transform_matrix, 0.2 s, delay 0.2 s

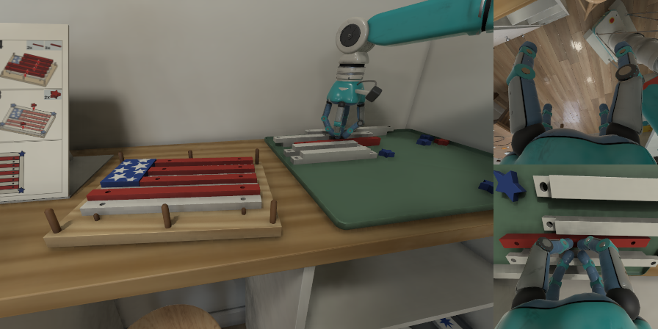R 438 -580 42, 1 0 -100, 94 33 1, 14, tips 0 -15 122, 13 0 121, 0 13 121, -13 0 121. L 333 248 203, 0 0 -100, 0 -100 0, 126, tips 0 73 123, 73 0 123, 0 -73 123, -73 0 123. Base. Head -38 24. Camera 150 -57 201, 72 -56 -41, -62 -79 0
right matrix: -0.331 0.943 0.011 0.438 0.943 0.331 0.001 -0.580 -0.002 0.010 -1.000 0.042; gripper: 0.014; thumb: 0.000 -0.015 0.122; index: 0.013 0.000 0.121; middle: 0.000 0.013 0.121; ring: -0.013 0.000 0.121
left matrix: 1.000 0.000 -0.002 0.333 0.000 -1.000 0.000 0.248 -0.002 0.000 -1.000 0.203; gripper: 0.126; thumb: 0.000 0.073 0.123; index: 0.073 0.000 0.123; middle: 0.000 -0.073 0.123; ring: -0.073 0.000 0.123
base: 0.000 0.000 0.000
head: -0.663 0.420

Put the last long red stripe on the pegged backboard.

right matrix: -0.332 0.943 0.010 0.437 0.943 0.332 0.001 -0.580 -0.002 0.010 -1.000 0.039; gripper: 0.028; thumb: 0.000 -0.022 0.123; index: 0.022 0.000 0.123; middle: 0.000 0.022 0.123; ring: -0.022 0.000 0.123
left matrix: 1.000 0.000 -0.001 0.332 0.000 -1.000 0.000 0.249 -0.001 0.000 -1.000 0.203
